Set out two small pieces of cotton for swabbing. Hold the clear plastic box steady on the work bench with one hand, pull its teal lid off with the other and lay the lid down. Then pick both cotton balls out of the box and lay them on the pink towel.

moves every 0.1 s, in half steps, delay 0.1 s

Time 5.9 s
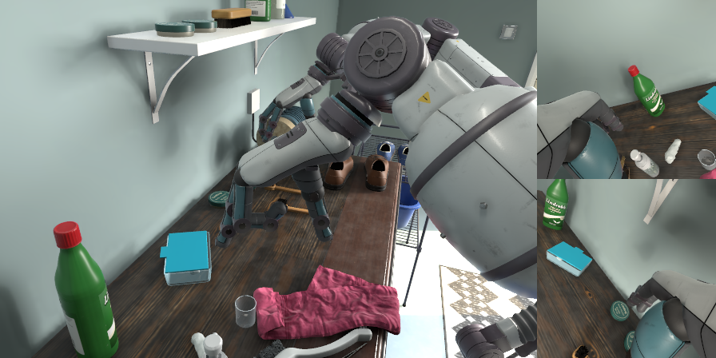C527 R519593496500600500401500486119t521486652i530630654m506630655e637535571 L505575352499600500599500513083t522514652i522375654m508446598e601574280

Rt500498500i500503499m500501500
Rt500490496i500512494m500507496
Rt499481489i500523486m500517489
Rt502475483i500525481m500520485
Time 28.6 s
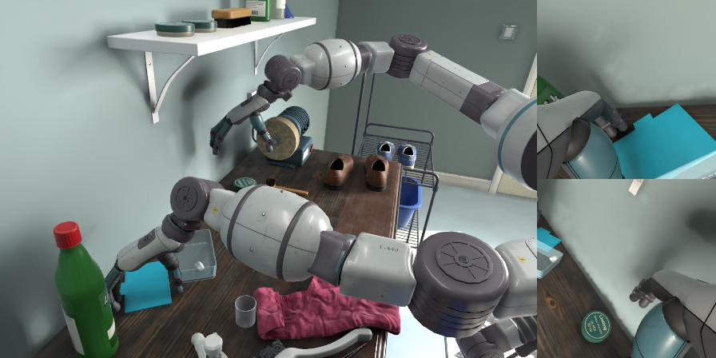C527 R484609506500600500401500486119t522477647i530639648m506639649e612547563 L441646396498600500595502533103t522503653i530381655m506379654e570595350

Lt500493500i500505500m500505500
Lt500493500i500505500m500505500
Lt500493500i500505500m500505500
Lt500493500i500505500m500505500
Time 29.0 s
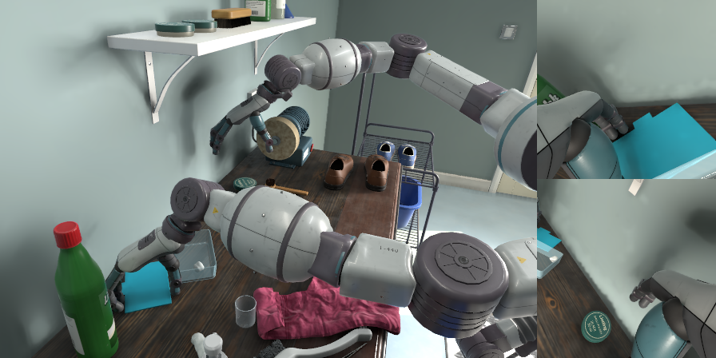C527 R484609506500600500401500486119t522477647i530639648m506639649e612547563 L441646396498600500595502533090t522496653i530386655m506385654e570595350

Li500505500m500505500
Lt500499500i500501500m500505500
Lm500505500
Lt500495500i500503500m500501500
Lt500492500i500505500
hold
Lt500492501m500502500
Lt500498501i500500501m499500500
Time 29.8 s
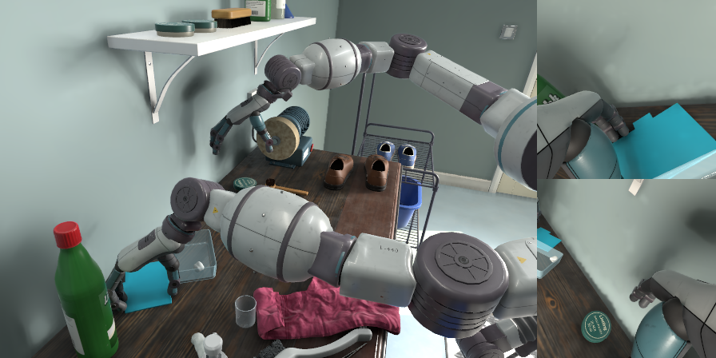C527 R484609506500600500401500486119t522477647i530639648m506639649e612547563 L441646396498600500595502533079t521490653i529392654m506390654e570595350

Lt500506501i500494501m500496500
Lt500511500i500491500m500493500
Lt500512499i500490499m500493500
Lt500510499
Lt500507499i500498500
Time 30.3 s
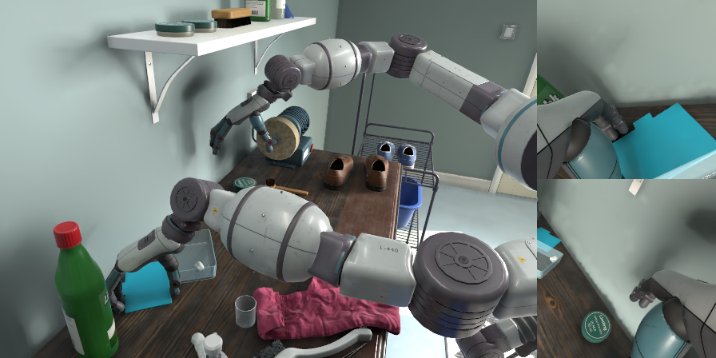C527 R484609506500600500401500486119t522477647i530639648m506639649e612547563 L441646395499600500594501533097t521500653i530383655m506384654e570595350

Lt500501500
hold
Lt500497500m500498500
hold
L500504500t500499500
L500506500
L500508500
L500510500t500500501
